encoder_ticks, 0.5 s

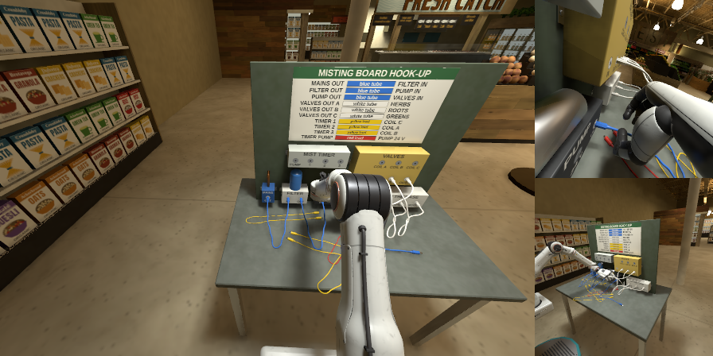R joints 4 45 88 -95 68 130, 757 -250 882, 33 -33 -88, -11 -94 32, 10, tips 24 44 155, 25 89 157, 9 61 104, -14 57 92, -31 56 82. Torso joints 502. Base. Camera 30 160 1584, 80 3 -59, 4 -100 0
2090,2561,3048,970,2816,3526,10,24,44,155,25,89,157,9,61,104,-14,57,92,-31,56,82,502,0,0,2048

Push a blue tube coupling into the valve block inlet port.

2097,2511,3107,1002,2827,3528,10,24,44,155,25,89,157,9,62,105,-14,57,94,-30,56,84,502,0,0,2048
